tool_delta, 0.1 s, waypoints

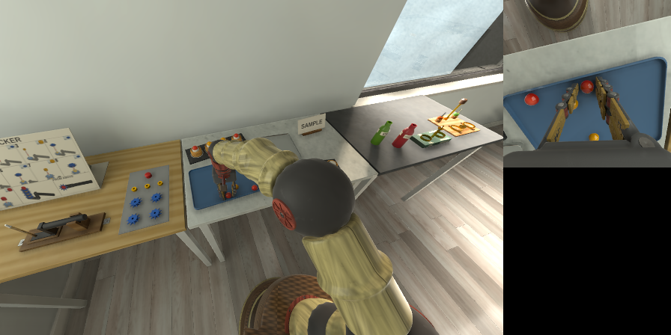R -109 702 431, 0 100 0, -99 0 -13, 38. Base. Camera 728, 0 77 64, 100 0 0

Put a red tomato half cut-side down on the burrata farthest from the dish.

R500500501500501500485 B500500500
